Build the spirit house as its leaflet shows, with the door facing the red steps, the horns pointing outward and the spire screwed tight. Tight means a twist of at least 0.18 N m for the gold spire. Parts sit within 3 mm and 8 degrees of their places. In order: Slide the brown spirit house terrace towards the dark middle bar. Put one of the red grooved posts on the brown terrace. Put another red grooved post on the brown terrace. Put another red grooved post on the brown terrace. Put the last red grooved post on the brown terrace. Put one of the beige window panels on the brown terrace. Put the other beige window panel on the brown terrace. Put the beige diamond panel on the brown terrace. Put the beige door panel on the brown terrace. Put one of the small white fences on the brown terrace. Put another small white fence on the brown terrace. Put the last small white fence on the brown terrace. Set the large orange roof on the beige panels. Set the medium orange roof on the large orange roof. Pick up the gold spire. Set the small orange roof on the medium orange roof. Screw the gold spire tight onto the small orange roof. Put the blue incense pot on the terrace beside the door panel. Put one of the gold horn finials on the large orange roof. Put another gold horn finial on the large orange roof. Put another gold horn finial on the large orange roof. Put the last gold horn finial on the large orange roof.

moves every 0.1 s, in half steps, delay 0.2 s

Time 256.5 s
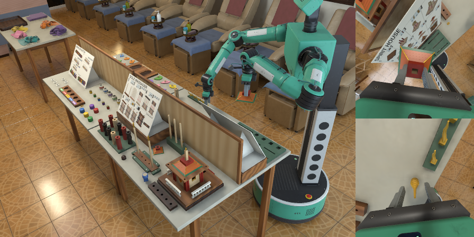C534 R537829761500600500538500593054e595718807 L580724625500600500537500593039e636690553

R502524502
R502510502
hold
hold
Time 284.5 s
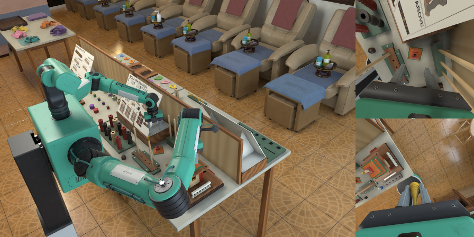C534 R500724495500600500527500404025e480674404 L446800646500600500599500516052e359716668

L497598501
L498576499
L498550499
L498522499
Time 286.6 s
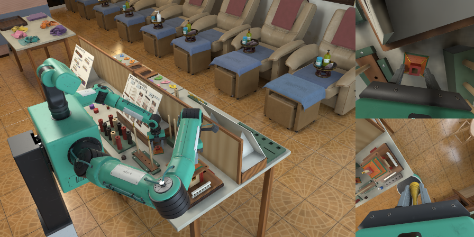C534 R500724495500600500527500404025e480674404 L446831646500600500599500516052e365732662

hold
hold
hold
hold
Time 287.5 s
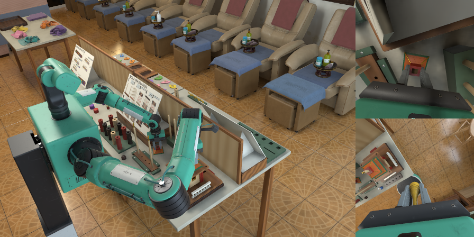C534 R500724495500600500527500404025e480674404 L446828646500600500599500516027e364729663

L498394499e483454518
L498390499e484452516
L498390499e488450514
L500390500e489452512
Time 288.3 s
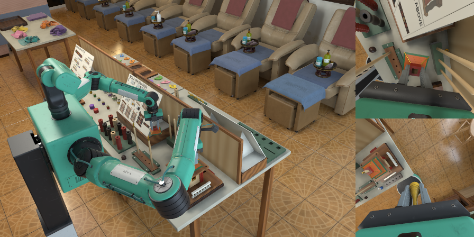C534 R500724495500600500527500404025e480674404 L446785646500600500599500516027e357708669

L505398486500502500500
L515408471500508500500
L528436449500520500500e544470492
L539464430499530502500
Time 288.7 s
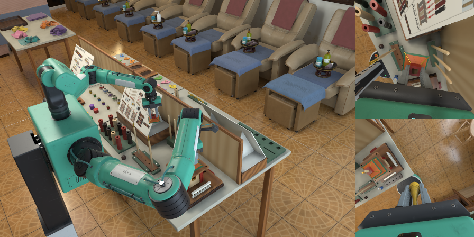C534 R500724495500600500527500404025e480674404 L447761643501600500599499514027e357701670

L547482418500536500500
L551490411500536500500
L552494407500536500500
L550494406498538499500e587496462
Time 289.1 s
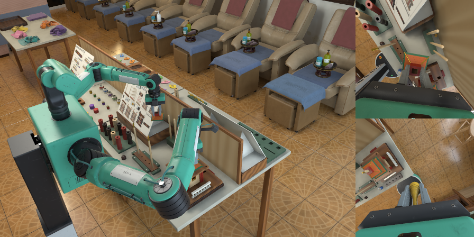C534 R501724495500600500527500404025e480674404 L457756626500600500599500490027e372698666

L549492408499538497500
L551492409499536497500
L552494407500536500500
L551494409500536500500
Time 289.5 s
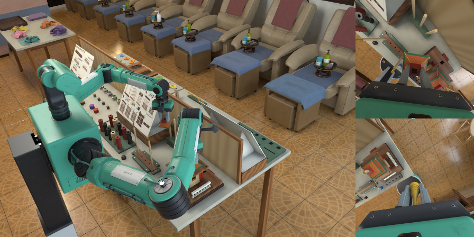C534 R501724495500600500527500404025e480674404 L467755609500600500594500466027e390698657

L549492408500536500500e579494438
L549492408499536497500
L550492410499538497500
L548496412498536499500
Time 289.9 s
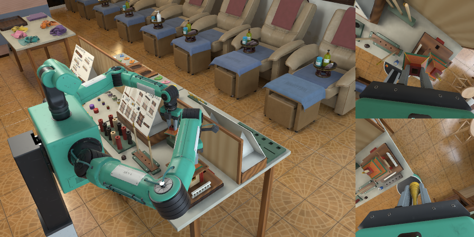C534 R501724495500600500527500404025e480673404 L480753586500600500580500440027e406697644

L543502420500534500500
L534510433501530498500
L522522457499520497500e532508457
L510528478
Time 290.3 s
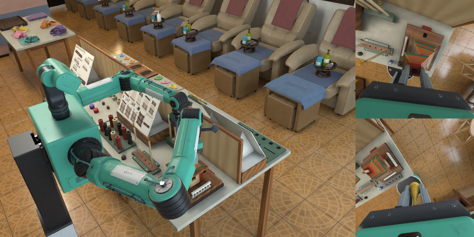C534 R501724495500600500527500404025e480673404 L489754571499600500564501423027e419698630

L500518493
L497506498
hold
hold
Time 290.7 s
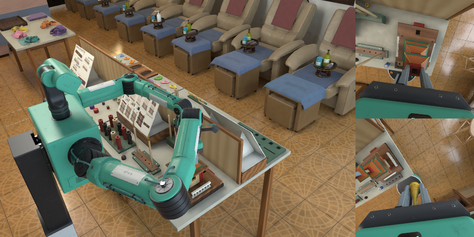C534 R500724495500600500527500404025e480673404 L492758566501600500559500419027e421700628

L500508500502500501500
L501518503
L499524502
L496522502
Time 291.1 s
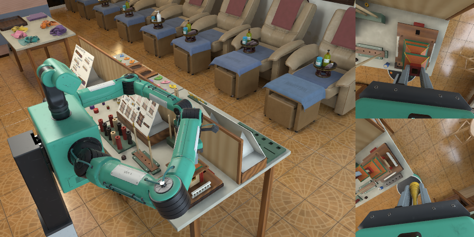C534 R501724495500600500527500404025e480673404 L492761566500600500559500419027e421701627

L496520502
L497520501
L497528501
L496536499
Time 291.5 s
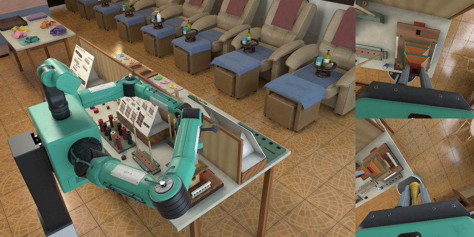C534 R500724495500600500527500404025e480673404 L492766566500600500559500419027e421704627

L497534501
L496524502
L496510502
hold
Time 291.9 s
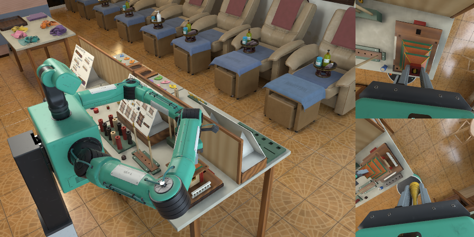C534 R501724495500600500527500404025e480673404 L493772566500600500559500419027e421708626

hold
hold
L497498501
hold
hold
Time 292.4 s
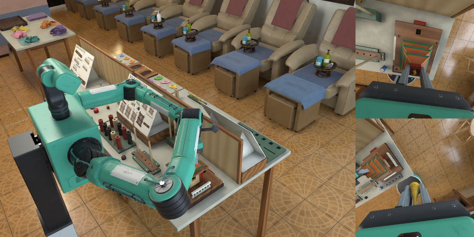C534 R501724495500600500527500404025e480673404 L493772566500600500559500419027e421708626

hold
R494508523500492500500 L497498501500500500519
R490520549500482500500 L497496501
R487534576500472500500 L496478502
R487542593500466500500e548468586 L494456505
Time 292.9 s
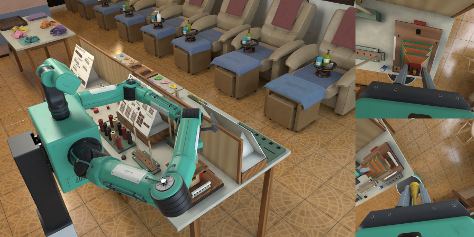C534 R500727501500600500536500407025e483671408 L493772566500600500559501419046e421708626

R484546601501464498500e549468602 L483434515
R483546602501462498500 L465422527501502498500
R483544602501462498500 L443432544501506498500
R483546602501462498500 L426452561500508500500
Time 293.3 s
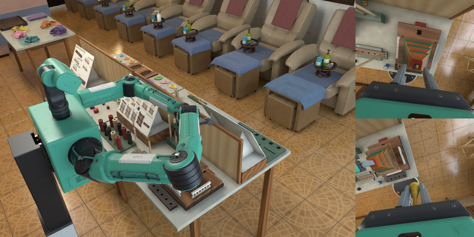C534 R497736520500600500557500418025e493665428 L489760569500600501559500419046e418701631

R484546605500462500500e534504616 L420464571499510502500e435482574
R485546604500462500500e527508616 L417470571499510502500e430482571
R486546602503462499500e521516614 L416470569499510502500e426484566
R485546599503462499500 L418468567500508500500
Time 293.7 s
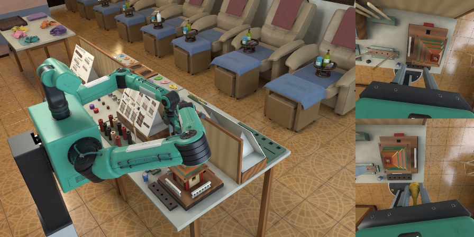C534 R494746542500600499577500437025e500665453 L474752583501600500553500415046e405697646

R488548589501464498500 L418468567502508501500
R489550573501470498500 L418470570501510503500
R493548549501482498500 L418470570499510502500
R497540525 L418470570499508502500e402488547
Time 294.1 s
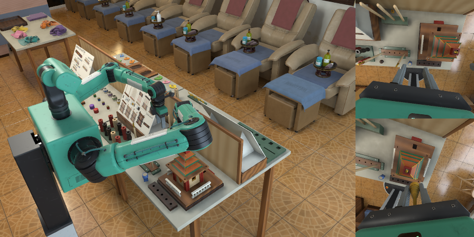C534 R492759562500600500592500460025e502671473 L455745600501600500547500411046e387694659

R497522508 L418468567502508501500e402484540
L419468565502510501500e402486532
R498500496 L419470565501510503500
R499498497 L419470568499508502500
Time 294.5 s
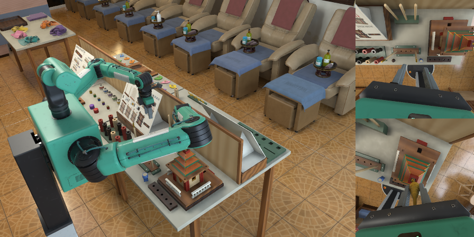C534 R491763564500600500592499461025e503674478 L440739612501600501542500409046e365691668

L420470571499508502500
L421468569502510501500
L420468567502510501500
L420468567500508500500
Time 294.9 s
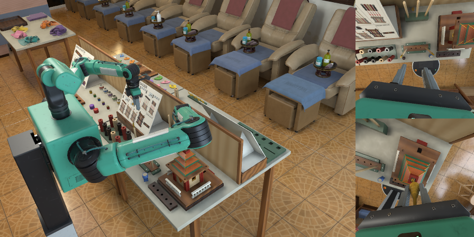C534 R491763564500600500592499461025e503674478 L421732629501600500534500406046e341691672

L421470565499508502500
L426472561501508503500
L443478548502506501500
L461484532502504501500
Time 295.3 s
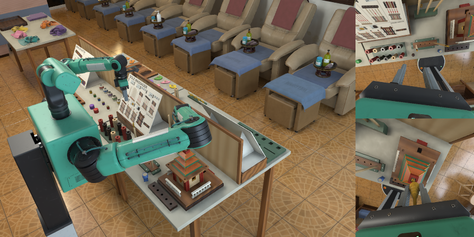C534 R491763564501600500592499461025e503674478 L406727642500600500529500404046e319692670

L481490514
hold
L499498497
hold
